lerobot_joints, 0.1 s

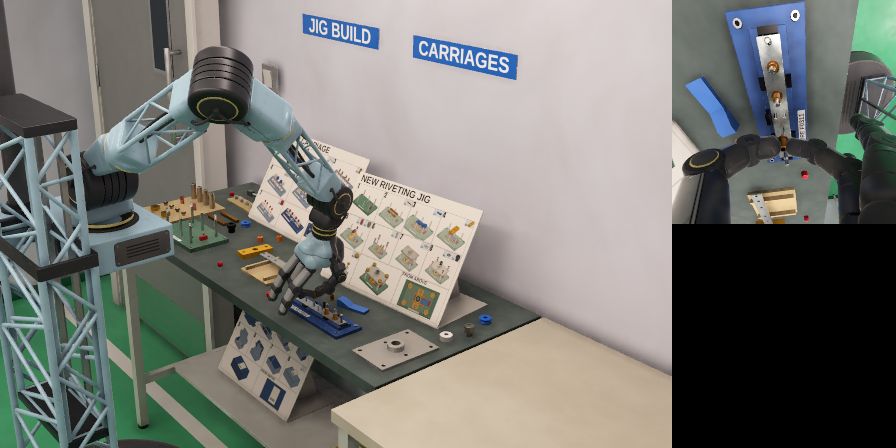R joints 84 54 55 124 -54 43 -161, 458 -280 50, -3 21 -98, -98 19 7, 5, tips 0 -16 157, 30 94 176, 0 12 159, -30 94 177. Torso joints 528. Base. Camera -753 -1840 1011, 59 72 -36, 77 -64 0
{"j1.pos": 84.0, "j2.pos": 54.1, "j3.pos": 54.8, "j4.pos": 123.9, "j5.pos": -53.9, "j6.pos": 43.1, "j7.pos": -160.7, "grip.pos": 3, "thumb_x.pos": 0.0, "thumb_y.pos": -16.0, "thumb_z.pos": 157.0, "index_x.pos": 30.3, "index_y.pos": 94.2, "index_z.pos": 176.3, "middle_x.pos": 0.0, "middle_y.pos": 11.9, "middle_z.pos": 159.3, "ring_x.pos": -30.3, "ring_y.pos": 94.4, "ring_z.pos": 176.6, "t1.pos": 528.3, "forward.pos": 0.0, "left.pos": 0.0, "turn_left.pos": 0.0}

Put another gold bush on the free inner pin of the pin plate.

{"j1.pos": 83.6, "j2.pos": 54.5, "j3.pos": 54.2, "j4.pos": 123.8, "j5.pos": -54.4, "j6.pos": 42.7, "j7.pos": -160.3, "grip.pos": 0, "thumb_x.pos": 0.0, "thumb_y.pos": -12.5, "thumb_z.pos": 155.3, "index_x.pos": 30.3, "index_y.pos": 94.1, "index_z.pos": 176.4, "middle_x.pos": 0.0, "middle_y.pos": 4.1, "middle_z.pos": 155.3, "ring_x.pos": -30.3, "ring_y.pos": 95.1, "ring_z.pos": 175.9, "t1.pos": 528.2, "forward.pos": 0.2, "left.pos": 0.0, "turn_left.pos": 0.0}
